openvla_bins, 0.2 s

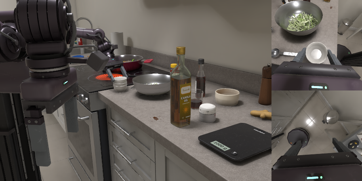R -135 88 478, 4 96 29, -17 30 -94, 110. L -87 -67 1438, 44 84 -33, -81 21 -55, 73. Base. Camera 426, -4 -96 -29

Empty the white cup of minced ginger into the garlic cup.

128 128 128 128 128 128 255 128 132 129 128 128 128 223 128 128 128
